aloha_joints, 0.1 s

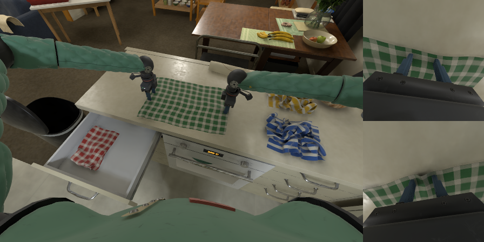R joints 73 54 -96 112 -108 75 -14, 673 -256 926, 0 0 -100, -97 25 0, 43. L joints 89 38 -116 97 85 -64 -47, 779 182 926, 0 1 -100, 96 -29 0, 53. Torso joints 830. Base. Head 0 55. Camera 130 -1 1581, 57 0 -82, 0 -100 0
[1.554, 0.664, -2.019, 1.687, 1.489, -1.118, -0.819, 0.48, 1.266, 0.939, -1.678, 1.951, -1.881, 1.314, -0.253, 0.39, 0.830, 0.000, 0.000, 0.000, -0.002, 0.959]

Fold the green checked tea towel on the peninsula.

[1.551, 0.663, -2.019, 1.685, 1.490, -1.117, -0.821, 0.37, 1.264, 0.938, -1.679, 1.948, -1.881, 1.313, -0.253, 0.39, 0.829, 0.000, 0.000, 0.000, -0.002, 0.959]
